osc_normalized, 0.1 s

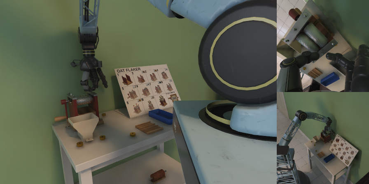R 544 -595 969, 1 2 -100, -14 -99 -2, 18, tips 0 -22 158, 30 115 165, 0 19 160, -30 115 164. Base. Camera 216 295 1155, 9 -97 -22, -100 -9 -4

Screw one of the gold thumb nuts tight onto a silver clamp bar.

[0.000, 0.000, 0.000, 0.000, 0.000, 0.000, 0.69, 0.000, 0.000, 0.000, 0.000, 0.006, -0.005, 0.000, 0.000, 0.000, 0.000, 0.015, -0.008, 0.000, 0.000, 0.000]
